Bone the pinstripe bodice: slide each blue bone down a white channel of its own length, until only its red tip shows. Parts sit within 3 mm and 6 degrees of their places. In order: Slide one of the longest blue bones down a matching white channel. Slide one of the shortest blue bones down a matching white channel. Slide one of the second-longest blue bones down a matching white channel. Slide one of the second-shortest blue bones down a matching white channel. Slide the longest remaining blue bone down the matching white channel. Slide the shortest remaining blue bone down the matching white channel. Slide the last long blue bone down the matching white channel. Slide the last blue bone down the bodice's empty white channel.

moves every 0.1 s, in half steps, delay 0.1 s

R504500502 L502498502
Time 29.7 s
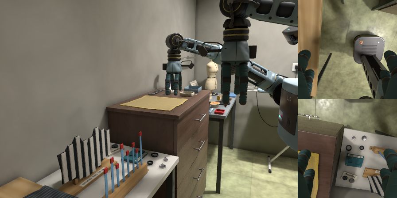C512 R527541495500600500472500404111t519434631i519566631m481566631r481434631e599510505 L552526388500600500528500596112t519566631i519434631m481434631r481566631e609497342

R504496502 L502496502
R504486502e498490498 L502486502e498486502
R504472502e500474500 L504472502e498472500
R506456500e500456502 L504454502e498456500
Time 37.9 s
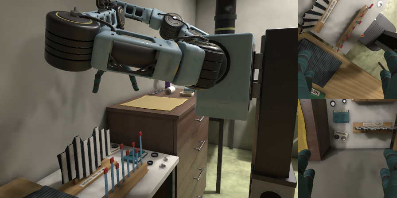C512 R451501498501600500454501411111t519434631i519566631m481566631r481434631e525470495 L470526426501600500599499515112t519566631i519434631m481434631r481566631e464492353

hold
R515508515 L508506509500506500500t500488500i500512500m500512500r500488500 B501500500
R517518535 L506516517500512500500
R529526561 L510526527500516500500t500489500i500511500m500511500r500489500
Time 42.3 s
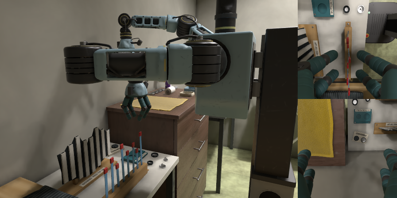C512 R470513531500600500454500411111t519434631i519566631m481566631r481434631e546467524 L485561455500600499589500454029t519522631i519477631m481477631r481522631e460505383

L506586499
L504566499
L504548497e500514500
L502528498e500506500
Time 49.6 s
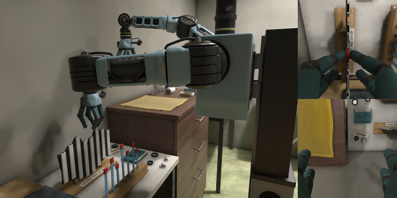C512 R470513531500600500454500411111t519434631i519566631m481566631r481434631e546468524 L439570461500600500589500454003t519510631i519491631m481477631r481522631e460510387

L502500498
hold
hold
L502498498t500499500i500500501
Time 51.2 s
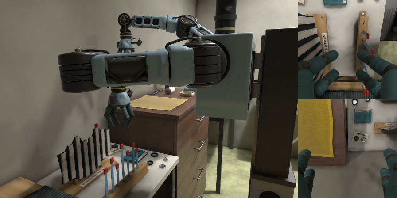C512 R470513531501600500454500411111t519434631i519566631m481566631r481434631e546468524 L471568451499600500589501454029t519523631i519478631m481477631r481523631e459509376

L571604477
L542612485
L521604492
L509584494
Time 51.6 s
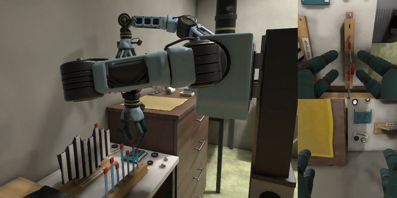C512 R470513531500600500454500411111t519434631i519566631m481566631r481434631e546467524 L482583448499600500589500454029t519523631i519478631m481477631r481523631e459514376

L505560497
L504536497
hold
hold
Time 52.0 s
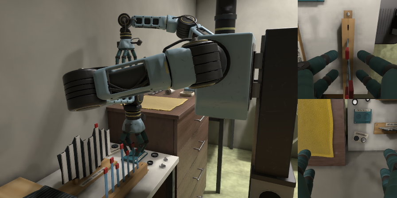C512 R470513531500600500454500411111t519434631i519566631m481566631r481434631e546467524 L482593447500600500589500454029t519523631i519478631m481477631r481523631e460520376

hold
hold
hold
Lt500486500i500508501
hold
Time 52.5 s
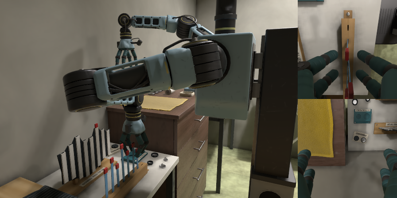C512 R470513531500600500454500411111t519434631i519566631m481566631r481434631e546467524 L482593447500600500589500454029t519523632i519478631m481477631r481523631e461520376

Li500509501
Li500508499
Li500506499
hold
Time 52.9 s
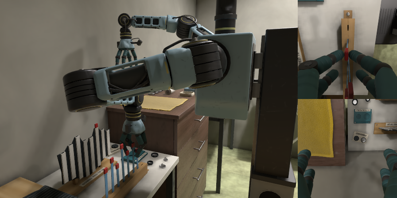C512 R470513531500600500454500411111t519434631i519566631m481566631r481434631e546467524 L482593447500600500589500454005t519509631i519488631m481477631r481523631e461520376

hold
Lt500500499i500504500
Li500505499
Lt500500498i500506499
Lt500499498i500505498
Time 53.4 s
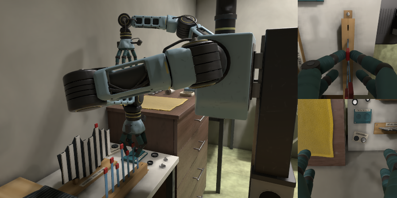C512 R470513531500600500454500411111t519434631i519566631m481566631r481434631e546467524 L482593447500600500589500454004t519511631i519491631m481477631r481523631e461520376

Lt500497498
Lt500495499i500502498
hold
L502494500
L502470500
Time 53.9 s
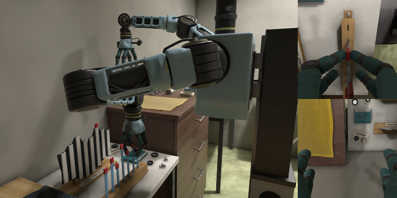C512 R470513531500600500454500411111t519434631i519566631m481566631r481434631e546467524 L482593447500600500589500454003t519510630i519491631m481477631r481523631e461520376

L500438500
L496404501
L491382506
L479376519
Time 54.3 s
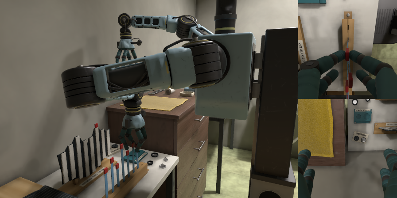C512 R470513531500600500454500411111t519434631i519566631m481566631r481434631e546467524 L482586447500600500589500454003t519509630i519490631m481477631r481523631e460517375

L464376534
L449384551
L439394563
L429406574e507454562
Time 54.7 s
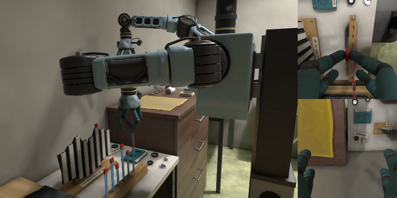C512 R470513531500600500454500411111t519434631i519566631m481566631r481434631e546467524 L477567452500600500589500454003t519509630i519490631m481477631r481523631e459510377

L422418579e510458569
L412434581e515462574
L406446580
L409464572
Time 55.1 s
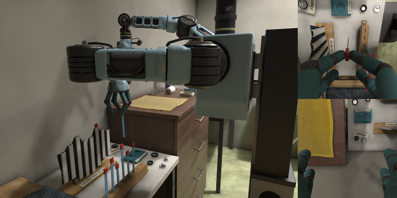C512 R470513531500600500454500411111t519434631i519566631m481566631r481434631e546468523 L465554464500600499589499454003t519509630i519490631m481477631r481523631e460503387

L416478560
L433492544
L451498528
L470502514
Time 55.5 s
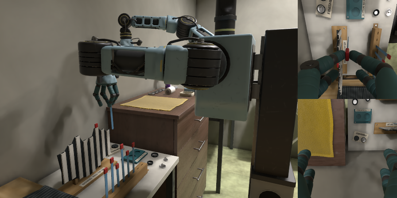C512 R470513531500600500454500411111t519434631i519566631m481566631r481434631e546468523 L452549474501600499589499454003t519509630i519490631m481477631r481523631e464501399

L485502505
hold
hold
hold
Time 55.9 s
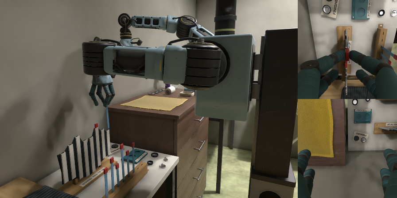C512 R470513531500600500454500411111t519434631i519566631m481566631r481434631e546468523 L448550476500600500589500454003t519509630i519490631m481477631r481523631e465501401

hold
L500500498
L496502501
L493504504
L493508504
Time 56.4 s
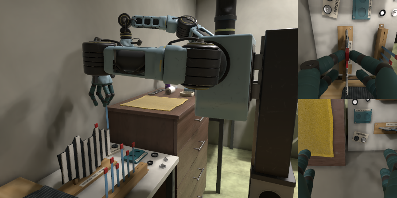C512 R470513531500600500454500411111t519434631i519566631m481566631r481434631e546468523 L448550477500600500589500454003t519509630i519490631m481477631r481523631e465501402

L496510501
L500514500
L502514498
L502514498
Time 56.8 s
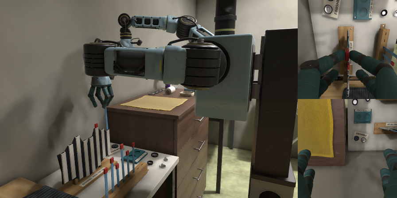C512 R470513531500600500454500411111t519434631i519566631m481566631r481434631e546468523 L447552477500600500589500454003t519509630i519490631m481477631r481523631e465502403

hold
hold
hold
hold
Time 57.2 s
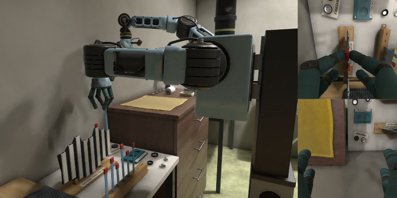C512 R470513531500600500454500411111t519434631i519566631m481566631r481434631e546468523 L447553477500600500589500454003t519509630i519490631m481477631r481523631e465503403

L503524495
L505550495
L505584495
L505606495e501546504
L503612495e504550501
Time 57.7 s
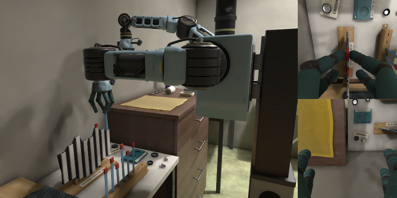C512 R470513531500600500454500411111t519434631i519566631m481566631r481434631e546468523 L447559477500600500589500454003t519509630i519490631m481477631r481523631e465506402

L504602497e507544503
L504580497e507538505
L504554497e506526507
L502532498
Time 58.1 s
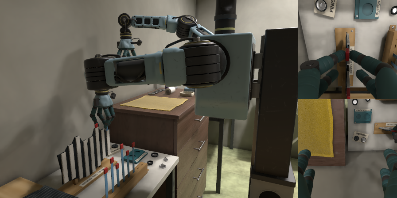C512 R470513531500600500454500411111t519434631i519566631m481566631r481434631e546467524 L447575477500600500589500454003t519509630i519490631m481477631r481523631e465513403

hold
hold
hold
hold
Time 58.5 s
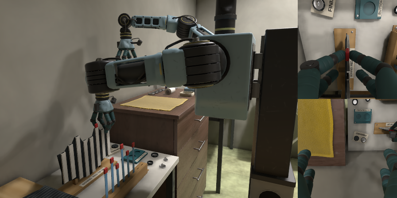C512 R470513531500600500454500411111t519434631i519566631m481566631r481434631e546467524 L447580477500600500589500454003t519509630i519490631m481477631r481523631e466514403

L502496498t500500501i500500501
L502488498t500501500i500501500
L502460498t500502500i500498500m500498500r500502500
L503428495t500504499i500496499m500495500r500505500
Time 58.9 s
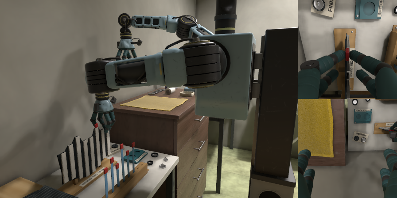C512 R470513531500600500454500411111t519434631i519566631m481566631r481434631e546468524 L447579477500600500589500454004t519510631i519490631m481477631r481523631e466514403

L511398485t500512500i500488500m500493500r500507500
L525386470i500489500m500498500r500502500e483448465
L551412441m500503500r500497500e474458434
L574448411m500506500r500495500e471474408
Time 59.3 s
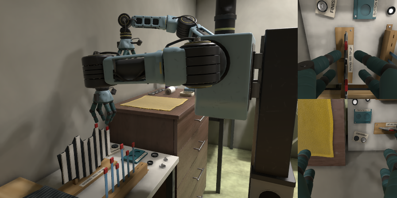C512 R470513531500600500454500411111t519434631i519566631m481566631r481434631e546467524 L448567476500600500589501454023t519520631i519481631m481472631r481528631e464509400

L592486389
L600508380
L603522377m500501500
L604530379
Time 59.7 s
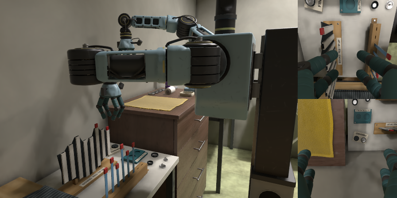C512 R470513531500600500454500411111t519434631i519566631m481566631r481434631e546467524 L460561462499600501589502454029t519522631i519478631m481477631r481523631e460506384

L598550388e500518410
L586570401e505528423
L561588430e506536448
L536594458e507542474
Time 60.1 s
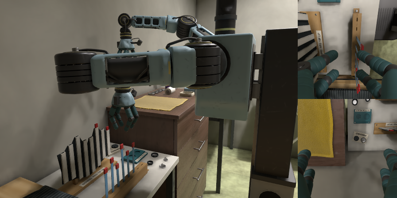C512 R470513531500600500454500411111t519434631i519566631m481566631r481434631e546468523 L474568444499600501589502454029t519523631i519477631m481478631r481523631e459509369

L517582482e505536493
L509564492e504530501
L504538497e502518500
L504520499e500508502
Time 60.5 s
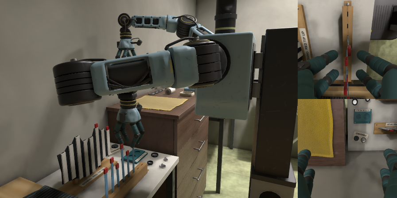C512 R470513531501600500454500411111t519434631i519566631m481566631r481434631e546467524 L479581439500600500589500454029t519523631i519477631m481478631r481523631e460515366

hold
hold
hold
hold
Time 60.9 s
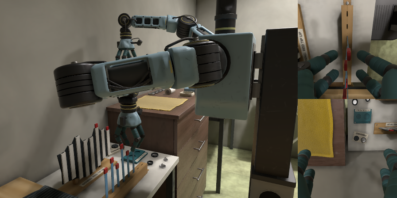C512 R470513531500600500454500411111t519434631i519566631m481566631r481434631e546467524 L479583439500600500589500454029t519523631i519477631m481478631r481523631e460516366

Lt500487500i500508501
L502498498
Li500509500
Li500508499
hold
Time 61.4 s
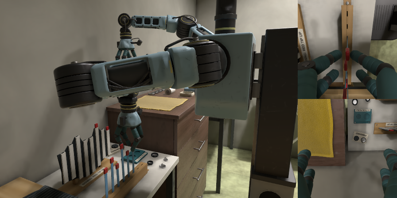C512 R470513531500600500454500411111t519434631i519566631m481566631r481434631e546467524 L479583439500600500589500454010t519511631i519485632m481478631r481523631e460515366

hold
hold
Li500503500
Li500504500
Lt500499501i500505500
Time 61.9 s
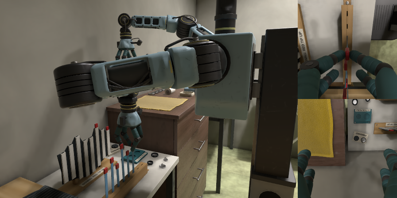C512 R470513531500600500454500411111t519434631i519566631m481566631r481434631e546467524 L479583439500600500589500454004t519510631i519490631m481478631r481523631e460515366

Lt500498501i500505499
Lt500497500
Lt500496499i500503498
Lt500496497i500502497
L502496500t500496496i500500498
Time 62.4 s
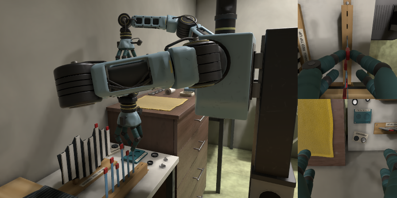C512 R470513531500600500454500411111t519434631i519566631m481566631r481434631e546467524 L479583439500600500589500454003t519510632i519491632m481478631r481523631e460515366

L502470500
L500438500
L494404501
L486382503
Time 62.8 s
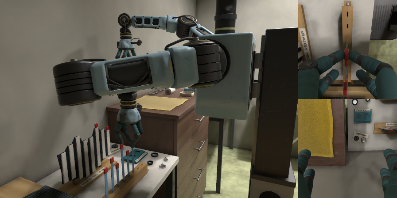C512 R470513531501600500454500411111t519434631i519566631m481566631r481434631e546467524 L479578439500600500589500454003t519508629i519489631m481478631r481523631e460514366

L469374508
L451374512
L430382516e499446506
L414390520
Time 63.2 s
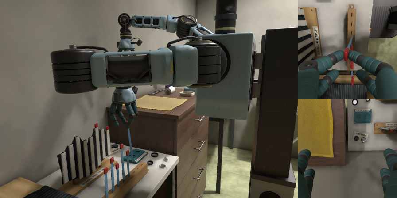C512 R470513531500600500454500411111t519434631i519566631m481566631r481434631e546467524 L473559441500600500589500454003t519508629i519488631m481478631r481523631e460507365

L402402522
L393412524
L386428529
L382442532
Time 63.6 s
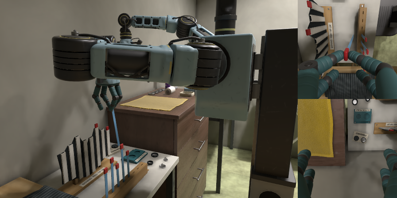C512 R470513531500600500454500411111t519434631i519566631m481566631r481434631e546468523 L458544444500600500589500454003t519508629i519488631m481478631r481523631e460500368

L391462535
L403476534
L424490528
L445498521e502494540
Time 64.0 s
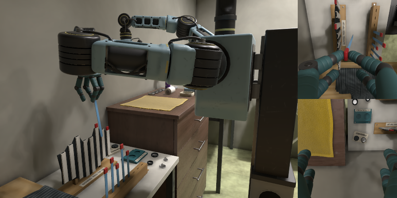C512 R470513531500600500454500411111t519434631i519566631m481566631r481434631e546468523 L441538450501600500589499454003t519508629i519488631m481478631r481523631e460497376

L470502512e502496522
Le501494514
hold
hold
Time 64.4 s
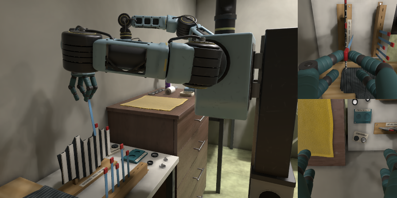C512 R470513531500600500454500411111t519434631i519566631m481566631r481434631e546467524 L436538452500600500589500454003t519508629i519488631m481478631r481523631e460496380

hold
L500500500
L496500501
L493500504
L491502504
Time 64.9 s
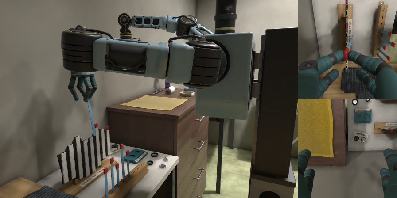C512 R470513531500600500454500411111t519434631i519566631m481566631r481434631e546467524 L435538452500600500589500454003t519508629i519488631m481478631r481523631e460496380

L491502506
L489504506
L489504506
L489504504
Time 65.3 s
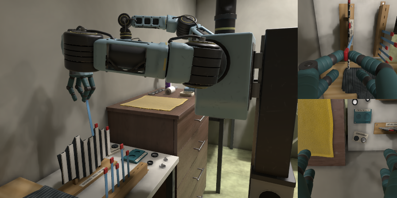C512 R470513531500600500454500411111t519434631i519566631m481566631r481434631e546467524 L433539453500600500589500454003t519508629i519488631m481478631r481523631e460496382

L489502504
L489502504
L491504504
L495508503
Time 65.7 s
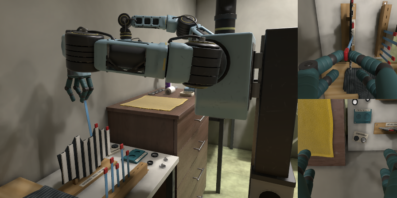C512 R470513531500600500454500411111t519434631i519566631m481566631r481434631e546467524 L431540454500600500589500454003t519508629i519488631m481478631r481523631e460497384

L496510501
L500512500
L502512500
L502510500
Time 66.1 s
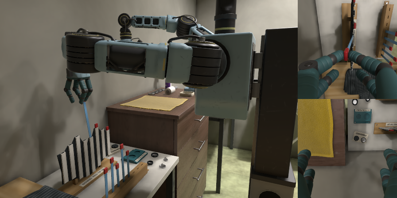C512 R470513531500600500454500411111t519434631i519566631m481566631r481434631e546467524 L430541455500600500589500454003t519508629i519488631m481478631r481523631e460497385

hold
hold
hold
hold
L511512494
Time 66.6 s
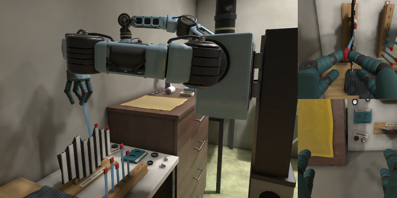C512 R470513531500600500454500411111t519434631i519566631m481566631r481434631e546467524 L430542455500600500589500454003t519508629i519488631m481478631r481523631e460498385

L520530488
L527564482
L529596482
L523622485e496550478
